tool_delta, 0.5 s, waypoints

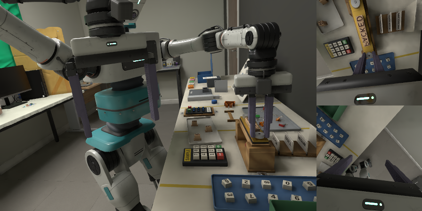R -89 137 374, 0 100 0, -92 -1 -39, 128. L 258 264 508, 0 100 -1, 96 0 -29, 24. Base. Camera 378, -3 29 96, 99 12 0

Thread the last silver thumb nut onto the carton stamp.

R500500500 L500500501500500536489 B500500500
